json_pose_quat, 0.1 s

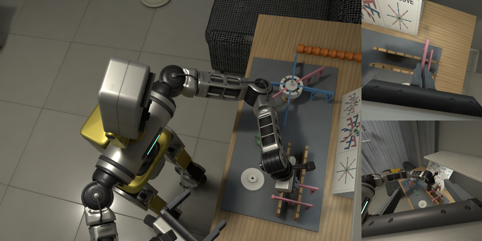R 374 -117 512, 23 93 -29, 97 -21 10, 110. L 546 142 184, 39 11 -92, 28 -96 0, 5. Base. Camera 543 -226 1443, -33 28 -90, 85 50 -16
{"right": {"position": [0.374, -0.117, 0.512], "rotation": [0.341, -0.605, -0.527, -0.489], "gripper": 0.110}, "left": {"position": [0.546, 0.142, 0.184], "rotation": [0.027, -0.969, -0.136, -0.203], "gripper": 0.005}, "base": [0.000, 0.000, 0.000]}

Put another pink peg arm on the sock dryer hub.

{"left": {"position": [0.528, 0.174, 0.218], "rotation": [0.045, -0.954, -0.220, -0.200], "gripper": 0.000}}
